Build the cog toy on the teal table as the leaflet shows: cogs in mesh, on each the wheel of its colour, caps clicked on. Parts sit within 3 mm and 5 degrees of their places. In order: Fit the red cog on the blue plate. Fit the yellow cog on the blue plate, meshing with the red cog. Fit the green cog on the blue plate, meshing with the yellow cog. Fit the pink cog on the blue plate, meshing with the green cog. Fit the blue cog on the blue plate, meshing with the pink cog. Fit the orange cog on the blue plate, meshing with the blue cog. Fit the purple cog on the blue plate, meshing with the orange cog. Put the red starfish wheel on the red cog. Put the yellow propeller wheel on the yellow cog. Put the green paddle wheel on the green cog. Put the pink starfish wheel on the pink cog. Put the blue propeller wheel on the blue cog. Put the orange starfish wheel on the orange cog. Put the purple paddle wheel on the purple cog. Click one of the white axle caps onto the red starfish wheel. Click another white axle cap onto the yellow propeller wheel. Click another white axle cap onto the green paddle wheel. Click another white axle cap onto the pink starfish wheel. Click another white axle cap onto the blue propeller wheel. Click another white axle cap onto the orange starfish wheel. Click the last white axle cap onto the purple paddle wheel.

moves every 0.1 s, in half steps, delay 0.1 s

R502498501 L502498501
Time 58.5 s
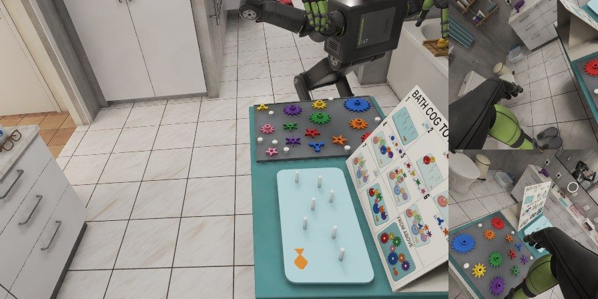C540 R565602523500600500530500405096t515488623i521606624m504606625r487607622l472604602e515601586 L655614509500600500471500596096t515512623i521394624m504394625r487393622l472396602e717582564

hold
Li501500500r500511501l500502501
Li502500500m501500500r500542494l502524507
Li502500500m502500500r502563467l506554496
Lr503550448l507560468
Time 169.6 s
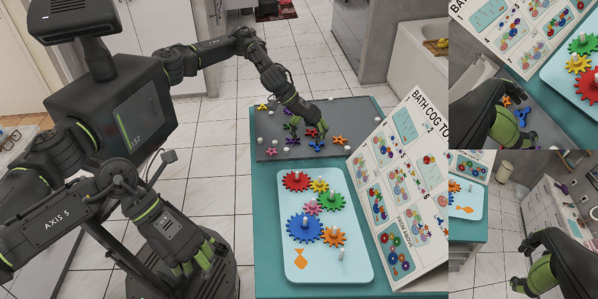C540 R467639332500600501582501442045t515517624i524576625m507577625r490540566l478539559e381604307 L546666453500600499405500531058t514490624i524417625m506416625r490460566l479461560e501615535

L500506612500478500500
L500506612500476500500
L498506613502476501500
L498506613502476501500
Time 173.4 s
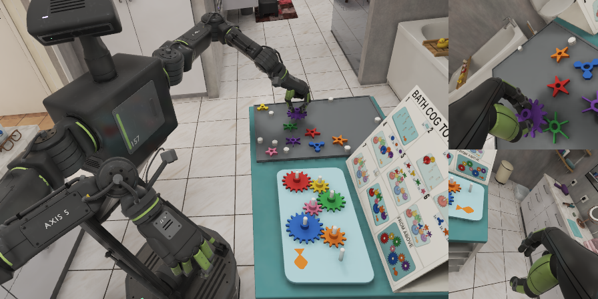C540 R467639333500600501582501442045t515517624i524576625m507577625r490540566l478539559e381603307 L547668491500600500400500499013t515469624i525441626m506441625r490460560l479460554e479607553

L505486387500516500500t501490498i498506498m500504499l500499498
L506486390500516500500t501491498e575520437
L506488390498516499500r500499499l500499499e570514431
L506488390498518499500t501492497i499505498m500503498l500499499
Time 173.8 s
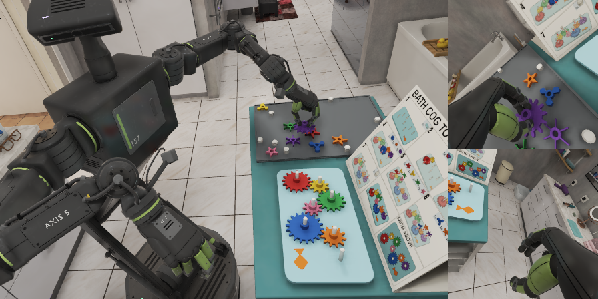C540 R467639333500600501582501442045t515517624i524576625m507577625r490540566l478539559e382604307 L549665467499600500401499511014t515469624i524440626m506441625r490459557l478459552e496613541

L503488390500516500500t501493498m500502499r499498499
L504486388500516500500t501494499i499504499r499499500
L504486388498516499500t501491498i499505499m499503499l501501501
L504488391498516499500t501487496i499507498m499505498e542504411
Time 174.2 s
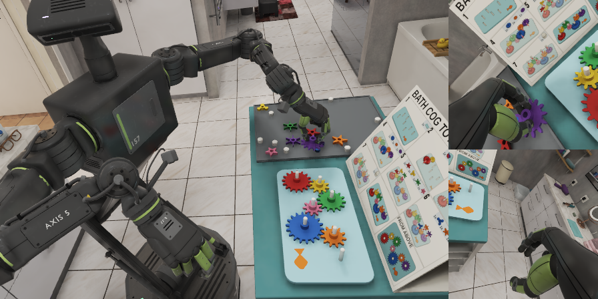C540 R467639332500600501582501442045t515517624i524576625m507577625r490540566l478539559e382603307 L551663442499600500403499523014t515470624i524440625m506441625r490457556l478458551e510616523

L504488391498516499500t501488497e536500409
L506486390498516499500i499508498m500506498l500499499e531496402
L504488391498516499500r500499499
L504486391498516499500
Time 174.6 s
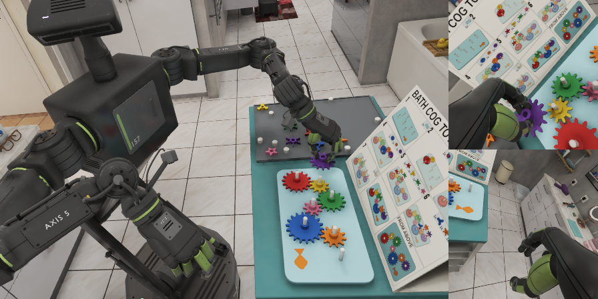C540 R467639332500600501582501442045t515517624i524576625m507577625r490540566l478539559e381603307 L552661418499600500406499535013t515469624i524441626m506441625r490457557l478459552e518616503

L504486391498516499500t501491498i498506498m500504499
L506486390498516499500t500493498i499504498m500502499
L506486393500516497500t500495499i499503499r500501501l501501501
L506486393498516499500t500496499m500501499r500501502l501501502e491486396
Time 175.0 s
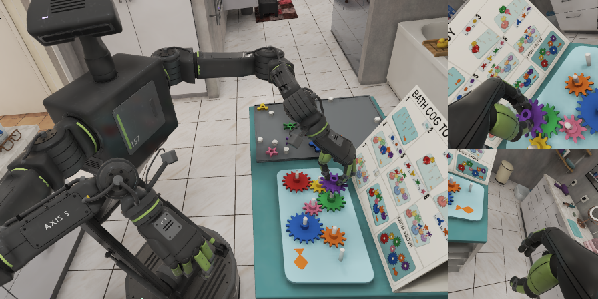C540 R467639332500600501582501442045t515517624i524576625m507577625r490540566l478539559e381603307 L554658394499600500411499546013t515470624i524441626m506441625r490457556l478458551e521616482

L506486393498516499500t500497499i499503499r500501503l501502503
L506488393498516499500i499503499r500501504l500501503
L505494397498516499500t501497499l500501503
L505504413497514498500t501493498i499503499
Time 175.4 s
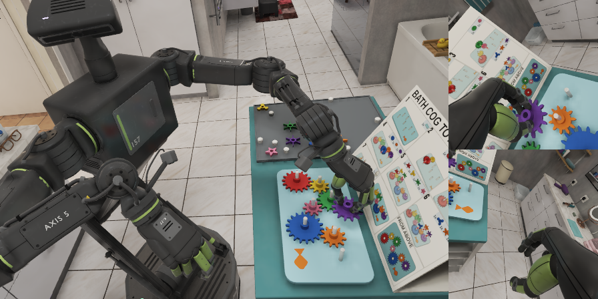C540 R467639332500600501582501442045t515517624i524576625m507577625r490540566l478539559e381604307 L556656370499600500417499556015t515471624i524441626m506441625r490458559l479460554e517614458

L505512430497510498500t501489497i499505498m500504498r500500499l501500499
L504518460498506499500t501487497i499507498m500505498r500499497l501499498
L502520484t501485496i499508498m500506498
L503512500t501484495i498509497m500507497r500499497l500499498
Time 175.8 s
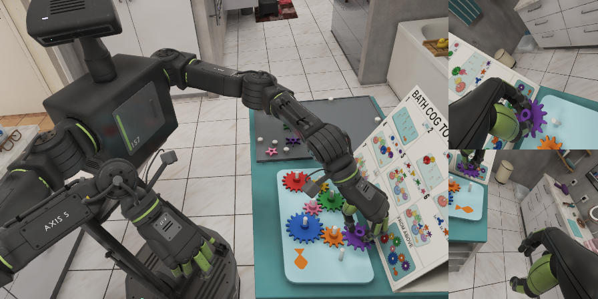C540 R467640332500600501582501442045t515517624i524576625m507577625r490540566l478539559e382603307 L557659354499600500422499563013t515469624i524441626m506441625r490458559l479460554e509614441

Lt501487496i498508497m500506497
Lt501490498i498507498m500505498r500499498l500499498
Lt501492498i499505498m500504499
Lt501493498m500503499
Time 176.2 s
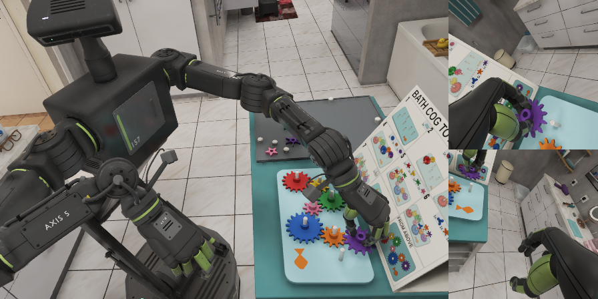C540 R467639332500600501582501442045t515517624i524576625m507577625r490540566l478539559e382603307 L557661353499600500422500563013t515469624i524441626m506441625r490457557l478458552e509615440

Lt501494499i499504499m500502499
L498498506t500496499i499503499r500501502l500501502
L499498507r500501503
L499498507t500496499m500501500r500501503l501501503
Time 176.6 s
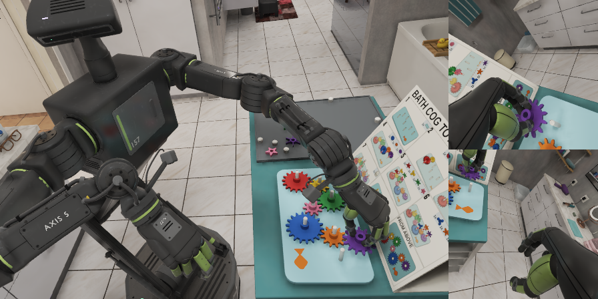C540 R467639332500600501582501442045t515517624i524576625m507577625r490540566l478539559e381603307 L557661353499600500422500563014t515470625i524441626m506441625r490457557l478458551e509615440

Lr500501503l501501502
Lt501493498m500502499
Lr499500500
L492496501r500500499
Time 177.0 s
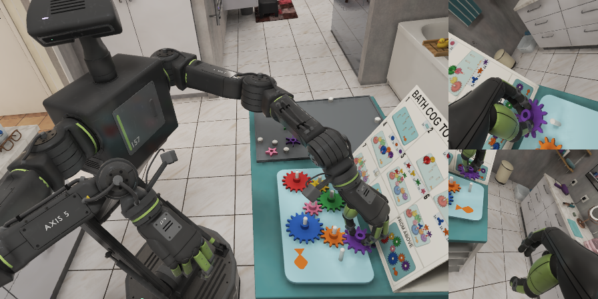C540 R467639332500600501582501442045t515517624i524576625m507577625r490540566l478539559e381604307 L557661354499600500422500563014t515470624i524441626m506441625r490459561l479460555e509615441

L477498497t501492498i499505499m500504499l500500499
L465500496t501489497i499507498m500505498r500499498l500499498
L461500495r500499497
L467500494t501490498l500499498
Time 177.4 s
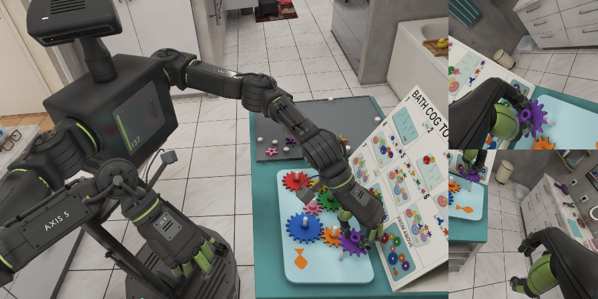C540 R467640332500600501582501442045t515517624i524576625m507577625r490540566l478539559e381604307 L553661353499600500422500563013t515469624i524441626m506441625r490459559l479460554e510616442

L475504496t500491498i499505498r500499498
L486508499500502500500t500492498m500503498
L493512502t500494498i499504499m500503499e498502499
L498514503t501495499i499503500m500502500r500500501l500500501e498502496
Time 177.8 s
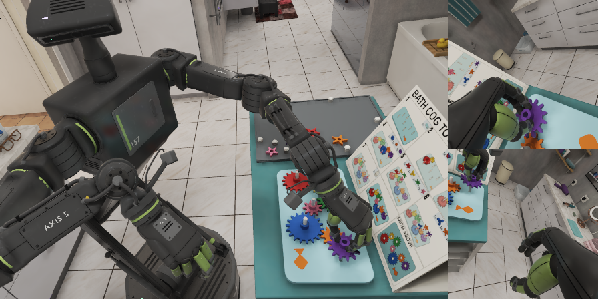C540 R467639332500600501582501442045t515517624i524576625m507577625r490540566l478539559e381604307 L548662351500600500423500563013t515470624i525441625m506441625r490457557l478459552e510617442

L500514503t501496499r500501502l501501502
L498520503i499503499m500502499r500501503
L498526503l501501502
L498530503t500496499
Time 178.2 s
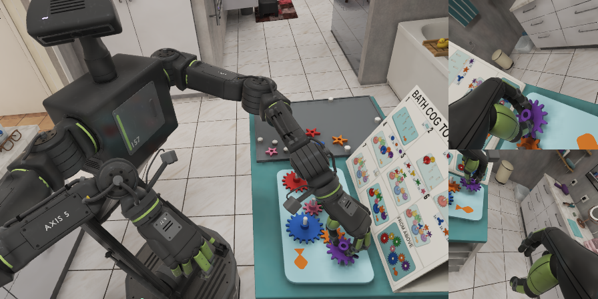C540 R467640332500600501582501442045t515517624i524576625m507577625r490540566l478539559e382603307 L548666351499600500423500564014t516470624i524441626m506441625r490458559l479459553e509618442

L499526502r500501501l500500501
L500522503t500495499l500500501
L499514504
L498510503
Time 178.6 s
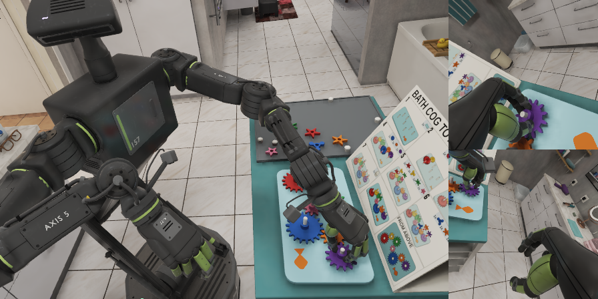C540 R467639332500600501582501442045t515517624i524576625m507577625r490540566l478539559e382603307 L548673351499600500423500564014t515470624i524441626m506441625r490459560l479460555e509621441

L498508503
L498506503
hold
L500498503
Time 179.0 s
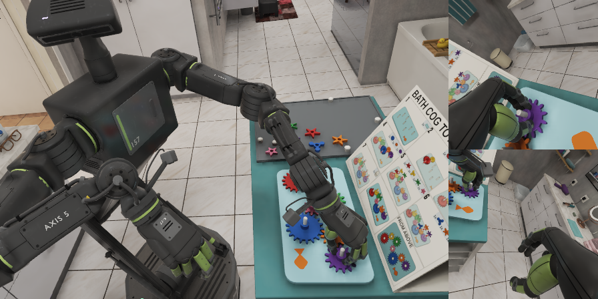C540 R467639332500600501582501442045t515517624i524576625m507577625r490540566l478539559e381603307 L548675351500600500423500564014t515470624i524441626m506441625r490459560l479460555e508623441

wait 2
Lt500497500i500502500m500501500
L498496503t500499500i500501500m500501500
Lt500502500i500498500m500498500
L500496503t500504500i500496500m500496500
L499486504t500509499i501487499m500489499r500500501l500500501
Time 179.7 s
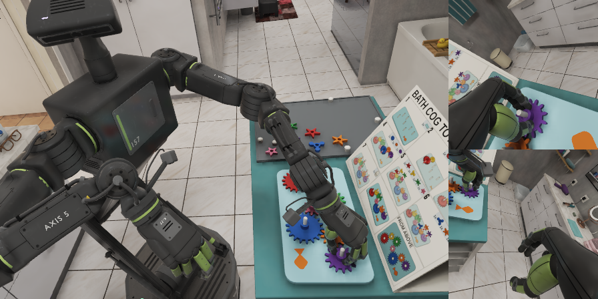C540 R467640332500600501582501442045t515517624i524576625m507577625r490540566l478539559e382603307 L548675351500600500423500564016t515471625i525440626m506440625r490459560l479460555e508623441

L499474507t500519500i499477499m500478500r500500502l500500502
L501460524500498500500t500522500i499475499m500475500r500501504
L504452547500496500500t500515500l500500502
L506458576500494500500m500492500e540480575
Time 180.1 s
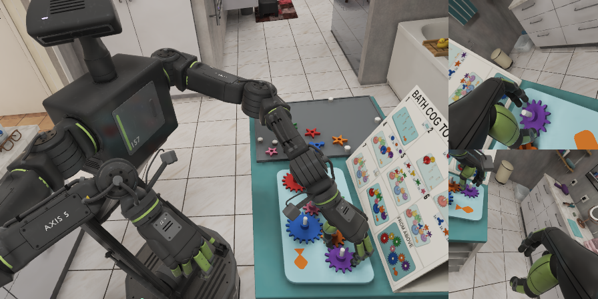C540 R467640332500600501582501442045t515517624i524576625m507577625r490540566l478539559e381603307 L548670353499600500423500563056t515489625i524418625m506419625r490460563l478460557e510621444

L507474600500492500500r500500502l500500501e542486595
L510490613500492500500l500500501e537496605
L509498614502492501500
L509502614500492503500l501501501
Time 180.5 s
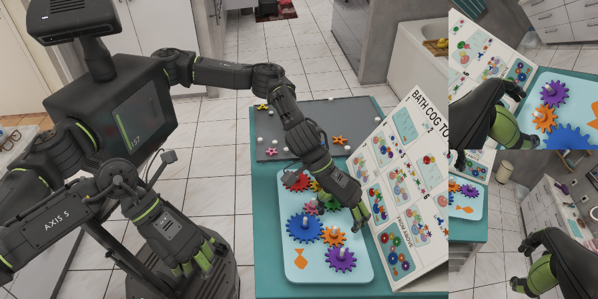C540 R467639332500600501582501442045t515517624i524576625m507577625r490540566l478539559e382603307 L550664372501600499419501559070t515496624i524411625m506411625r490460566l478460558e519618464

L509502614500492503500
L509504617502492501500
L509504614502490501500e496494602
L511502616502490501500
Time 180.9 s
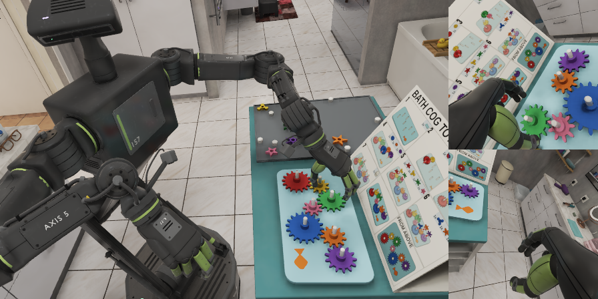C540 R467639332500600501582501442045t515517624i524576625m507577625r490540566l478539559e381604307 L551665396500600499416501554070t515496624i524411625m506411625r491460566l479461559e521619487

L511502616502492501500
L510502613502492501500
L509504614500492500500
L509502614500492500500
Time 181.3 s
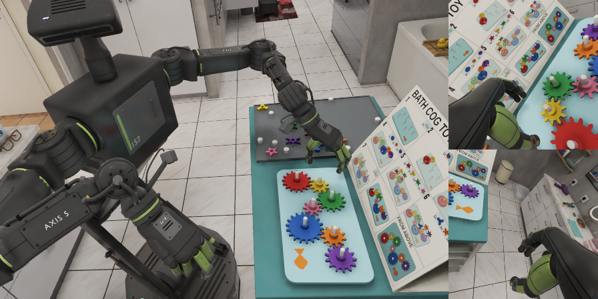C540 R467639332500600501582501442045t515517624i524576625m507577625r490540566l478539559e381604307 L553666421500600500412500548070t515496624i524411625m506411625r491460566l479461559e516618509

L509502611502492501500
L509502611502492501500
L510502613500492500500e446478582
L509504614500490500500
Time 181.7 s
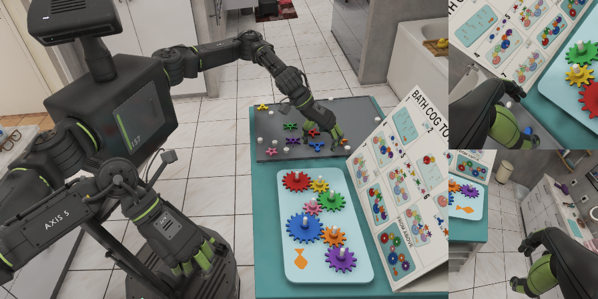C540 R467639332500600501582501442045t515517624i524576625m507577625r490540566l478539559e381604307 L555667445500600500410500543070t515496624i524411625m506411625r491460566l479461559e507617528

L508508609500490500500
L506518592500494500500
L505524571500496500500
L502526542502496501500
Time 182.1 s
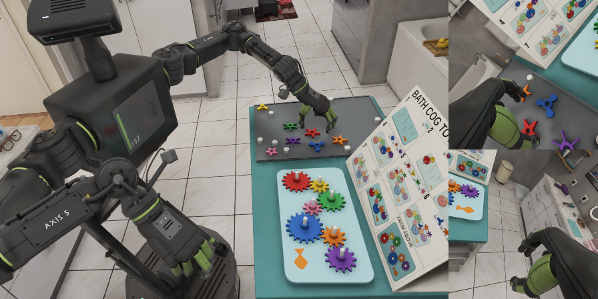C540 R467639333500600501582501442045t515517624i524576625m507577625r490540566l478539559e381603307 L557669468501600500407501537070t515496624i524411625m506411625r491460566l479461559e494613543

L499520520
L499512507
hold
hold
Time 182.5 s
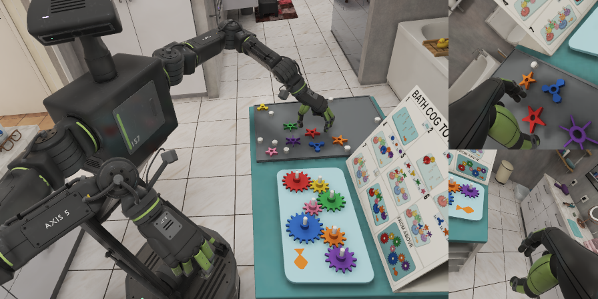C540 R467639332500600501582501442045t515517624i524576625m507577625r490540566l478539559e381603307 L557674474500600500406500535070t515496624i524411625m506411625r491460566l479461559e491612545

hold
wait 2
L498496496
L497496495
hold
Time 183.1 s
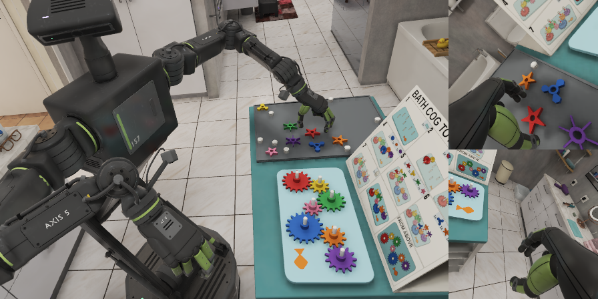C540 R467639333500600501582501442045t515517624i524576625m507577625r490540566l478539559e382603307 L557674474500600500406500535070t515496624i524411625m506411625r491460566l479461559e491613545

hold
hold
L499516502t500488500i500513500m500512500
L500532503
L500528503t500489500i500513500m500512500
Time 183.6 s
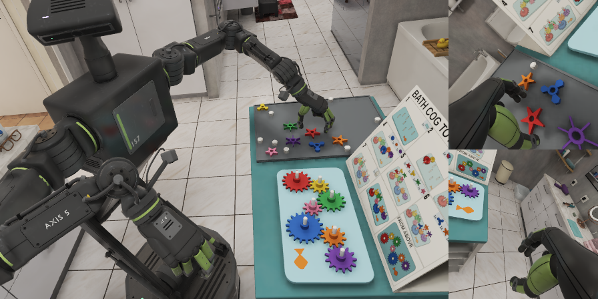C540 R467639333500600501582501442045t515517624i524576625m507577625r490540566l478539559e381603307 L557675474500600500406500535064t515493625i524414625m506414625r491460566l479461559e492613545

L499512502t500490500i500512500m500512500
Lt500491500i500511500m500512500
L497500500t500490500i500512500m500512500
Lt500489500i500505500m500505500
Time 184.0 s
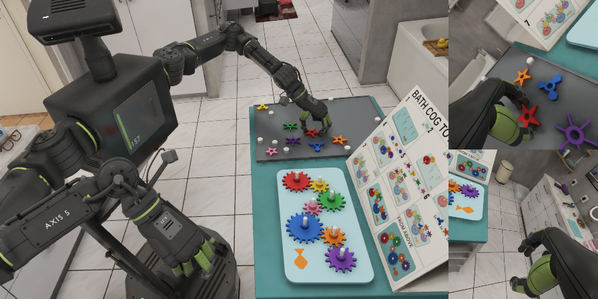C540 R467639333500600501582501442045t515517624i524576625m507577625r490540566l478539559e381603307 L557679474500600500406500535033t515479625i524431625m506431625r491460566l479461559e492614544

Lt500501500i500505500m500505500
Lt501493498i499502499m500503498r500500499
L500500500t501486496i498506498m500507497r500500497l500500498
L498490499t502479494i498508497m499508496
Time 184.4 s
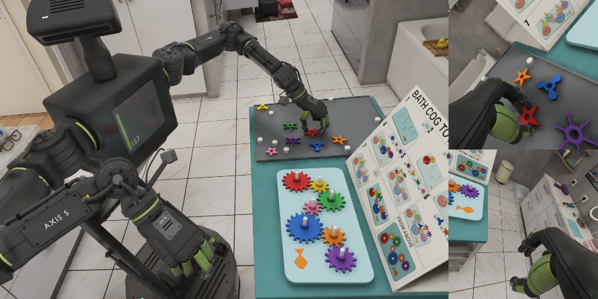C540 R467639332500600501582501442045t515517624i524576625m507577625r490540566l478539559e381603307 L557679474500600500406500535025t515477625i524437626m506437626r491460566l479461559e492614544

L498480496r500500497l501500497
L492466481498504499500t502482495i498510497m500509497r500500497
L485460460500508500500t501484495l501500498
L478460434500514500500r500500497l500500498
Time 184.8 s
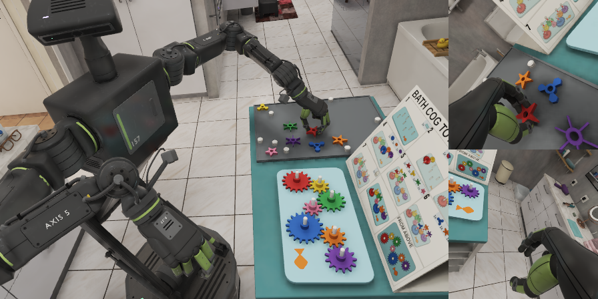C540 R467639333500600501582501442045t515517624i524576625m507577625r490540566l478539559e381603307 L557675472500600500407500536017t516470623i524438625m505439624r491460562l479461556e492613544

L473464415500518500500l500500498
L469470404500520500500r499500497l500500498e544506454
L467476403500520500500e547504448
L466476401500522500500r500499498l500499498e547504440
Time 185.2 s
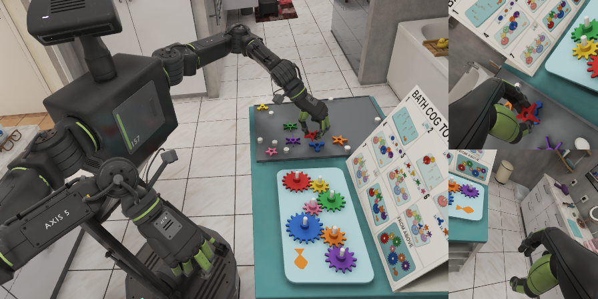C540 R467639332500600501582501442045t515517624i524576625m507577625r490540566l478539559e381603307 L552668455500600500412500547017t516470624i524438625m506439625r491461559l479461554e500615537

L466478401500522500500
L467478403498520499500
L469482407497520500500m500509496r499499499l500499499
L474486421499518502500
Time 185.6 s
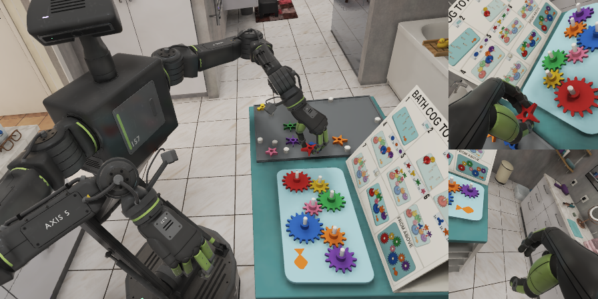C540 R467639332500600501582501442045t515517624i524576625m507577625r490540566l478539559e381603307 L545664434500600500420500561017t516470624i524438625m506439625r491460557l479460552e510616524

L477490436500514500500
L482496458498508499500r500498499l500499500
L490502477498504499500
L496502492
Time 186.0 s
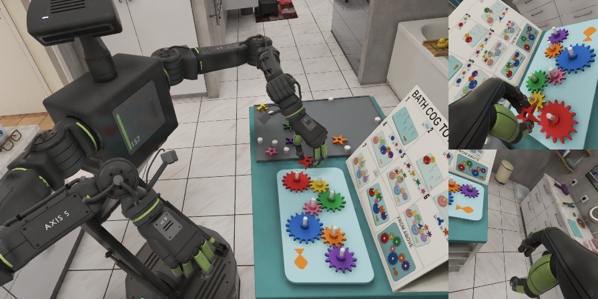C540 R467640332500600501582501442045t515517624i524576625m507577625r490540566l478539559e381603307 L541662419500600500427500569017t516470624i524438625m506439625r490459556l478459551e515617513

L498500499
Le501492498
hold
hold
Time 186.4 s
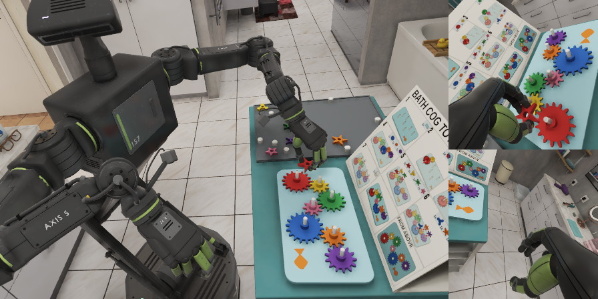C540 R467639332500600501582501442045t515517624i524576625m507577625r490540566l478539559e381603307 L541663418500600500428500569017t516470624i524438625m506439625r490457556l478458551e516617511

L473500499496502499500
L451502497490502500500
L458504498
L477504500496500499500
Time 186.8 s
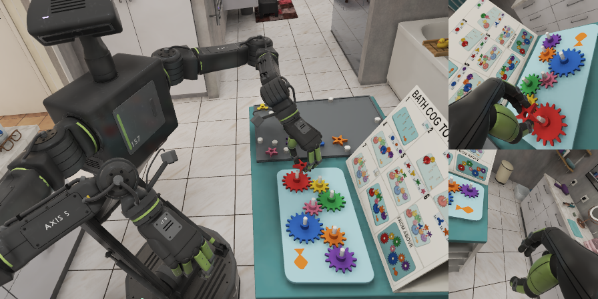C540 R467639332500600501582501442045t515517624i524576625m507577625r490540566l478539559e381603307 L536663417500600496428503570017t516470624i524438625m506439625r490457556l478458551e515618513

L490508500
L496512502
L499514502
L499516502
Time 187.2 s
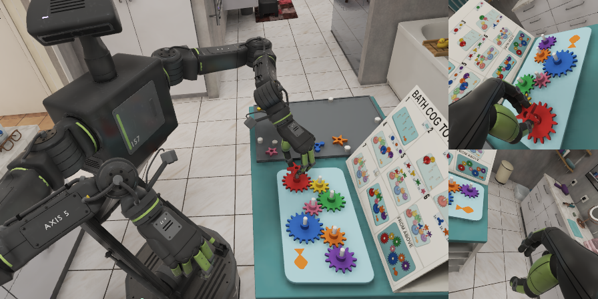C540 R467639332500600501582501442045t515517624i524576625m507577625r490540566l478539559e381603307 L533665416501600494428504570017t516470624i524438625m506439625r490457556l478458551e514619514

L497518500
L496522502
L496516502
L496510502
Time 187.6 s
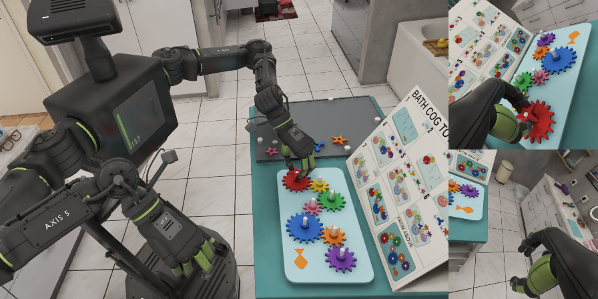C540 R467639332500600501582501442045t515517624i524576625m507577625r490540566l478539559e381603307 L533669416501600494428505569017t516470623i524438625m505439625r490457556l478458551e514621513

L496506502
Lt500484495
hold
hold
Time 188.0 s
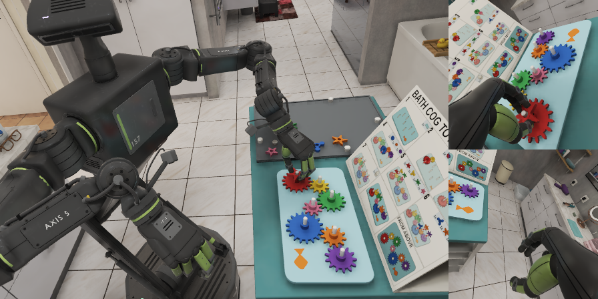C540 R467639332500600501582501442045t515517624i524576625m507577625r490540566l478539559e381603307 L533671416501600494428505569017t515470623i524438625m505439625r490457556l478458551e514622514

L496498502t500492498i499505499m500505498
Lt501500500i500500501m500501500
Lt500502500i500498500m500498500
Lt500504500i500496499m500496500
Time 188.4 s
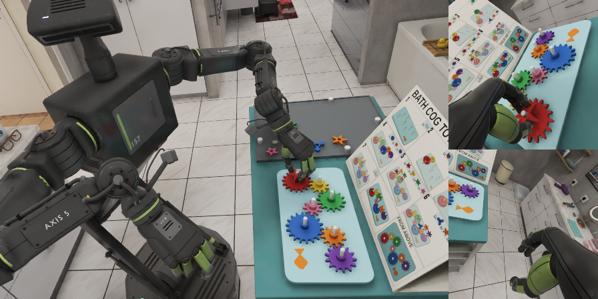C540 R467639332500600501582501442045t515517624i524576625m507577625r490540566l478539559e381603307 L533671416501600494428505569018t515471624i524437626m505438625r490457556l478458551e514622514

Lt500511500i500489499m500488500r500501502l500501501
L499496502t500511501i500486500m501485500r500503503l501502505
Lt500507501i499487500m502486500r500502506l500501503
Li499494500m501493500r500501504l501502503
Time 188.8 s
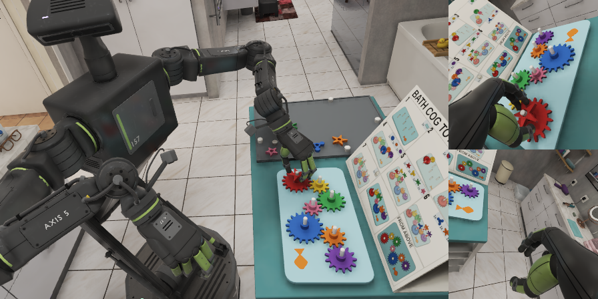C540 R467639332500600501582501442045t515517624i524576625m507577625r490540566l478539559e381603307 L532671417501600494428504570039t515480624i524426625m505426625r490459558l478459553e514622514

L499488502i499501500m500501500r500500503l501502503
L499476504i500503500r500500502
L498462516500498500500m500503500r500500502l500500502
L494454533r500500502
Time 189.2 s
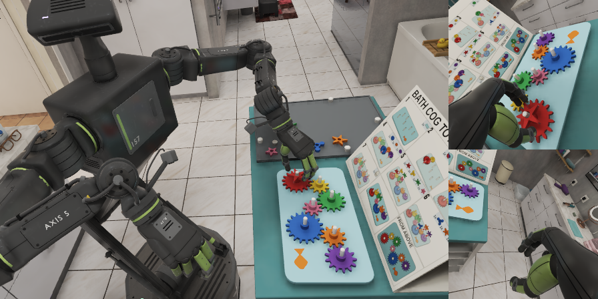C540 R467639332500600501582501442045t515517624i524576625m507577625r490540566l478539559e381603307 L533669417501600494428505570045t515483625i523422625m506422625r490460563l479462557e514621514

L490464564500496500500i500501500r500500502l500500501
L488482593502496501500r500500502l500500502
L487496607502496501500
L487506610502494501500
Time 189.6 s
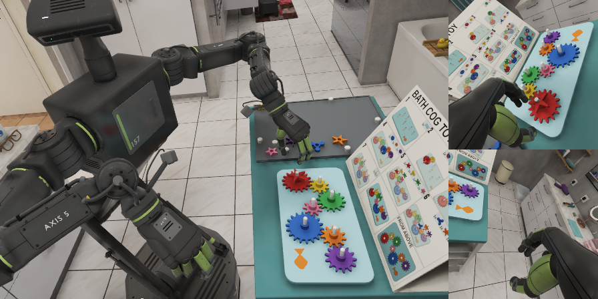C540 R467640332500600501582501442045t515517624i524576625m507577625r490540566l478539559e381603307 L531662429501600495426504568044t515483625i524423625m506423625r490460565l479461559e508617526

L487510610502494501500
L487512607502494501500
L485512606502496501500
L485512606503496502500
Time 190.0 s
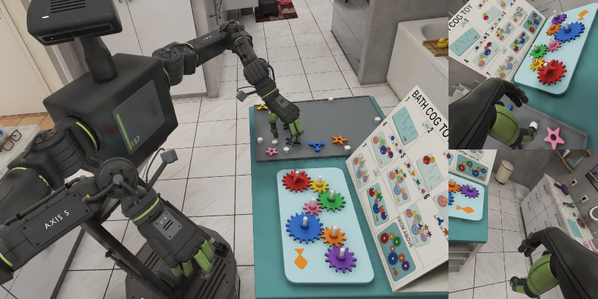C540 R467639333500600501582501442045t515517624i524576625m507577625r490540566l478539559e381603307 L528664453501600496424503564044t515483625i524424625m506423625r490460566l478461560e491612545

L487510607503494502500e400468559
L485510606502494501500
L487510604501494498500
L487512607503494500500
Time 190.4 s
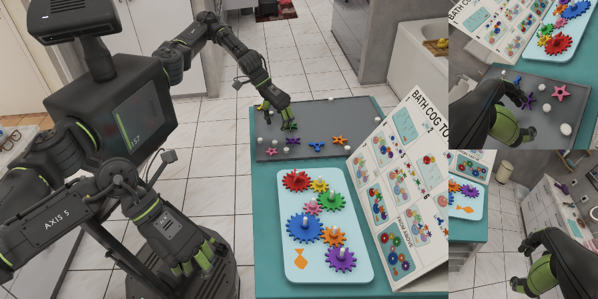C540 R467639333500600501582501442045t515517624i524576625m507577625r490540566l478539559e381603307 L525667476500600497421502562044t515483625i524424625m506423625r490460566l478461560e469604558

L487512607
L487512607502496501500e418466507
L488512605503494500500e428474501
L489512601503494500500e436482500
